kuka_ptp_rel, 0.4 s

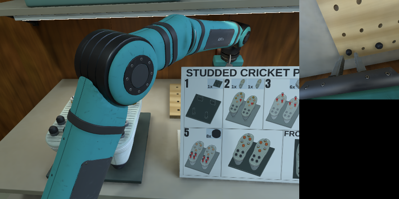R joints 55 29 73 8 69 -40, 605 -732 54, 20 -6 -98, 30 95 0, 31. Base. Camera -83 -265 478, 82 -15 -55, -21 -98 -5

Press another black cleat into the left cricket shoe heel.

PTP_REL {A1 -0.08, A2 0.29, A3 0.27, A4 -0.18, A5 -0.54, A6 0.03}
